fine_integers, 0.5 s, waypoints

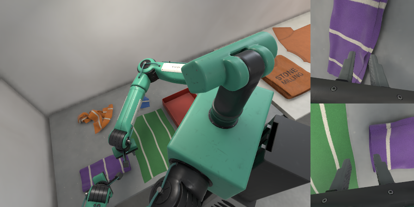R 395 154 90, 1 0 -100, 54 84 0, 40. L 435 311 62, 44 -27 -85, -73 44 -52, 25. Base. Camera 51 301 957, 37 -46 -80, -85 -53 -9
39495,15440,8963,8792,30072,25,4003,43464,31116,6165,-13820,24304,-6873,2506,0,0,0

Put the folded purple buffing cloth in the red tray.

39535,15432,8943,8792,30074,24,4003,46666,33347,7001,-18059,23360,-4235,3409,6,-8,-3
